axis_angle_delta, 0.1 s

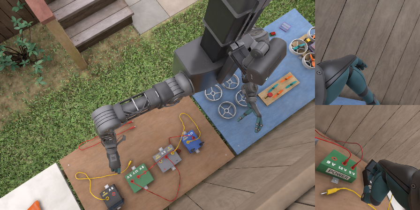R 175 -683 95, 26 -22 -94, 92 -24 31, 10, tips 18 29 107, 17 65 108, 7 43 74, -10 40 66. L 351 98 191, 44 -80 -40, -89 -32 -34, 96, tips 15 12 123, 21 -106 124, 4 -106 125, -13 -107 122. Base. Camera 333 -471 1530, -25 13 -96, 50 87 -2

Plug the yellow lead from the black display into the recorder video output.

right position: -1.0 1.7 -0.2; rotation: 0.80 -0.09 -0.60 14.2; gripper: 1.0; thumb: 0.0 -0.1 0.0; index: 0.0 0.0 0.0; middle: 0.0 0.0 0.0; ring: 0.0 0.0 0.0
left position: 0.0 0.0 0.0
base: 0.0 0.0 0.0
